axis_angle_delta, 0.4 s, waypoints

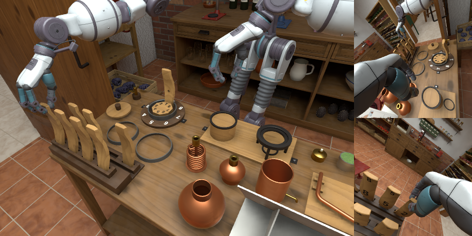R 995 -133 225, 8 3 -100, 94 34 9, 10, tips 22 44 152, 30 74 154, 6 75 154. L 475 210 283, 0 0 -100, -87 50 0, 25, tips 21 -36 153, 30 -81 155, 6 -80 155. Base. Camera 996 644 654, -44 -63 -64, -79 61 -6

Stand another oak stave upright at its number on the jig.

right position: -0.6 -0.2 9.0; rotation: -0.23 -0.71 0.66 0.1; gripper: 0.0; thumb: 0.1 1.2 -0.4; index: 0.0 -1.0 -0.3; middle: 0.0 -0.3 -0.1
left position: 0.0 0.0 0.1; rotation: 0.23 -0.97 0.01 0.1; gripper: 2.5; thumb: 0.0 0.1 0.0; index: 0.0 0.0 0.0; middle: 0.0 0.0 0.0
base: 0.0 0.0 0.0
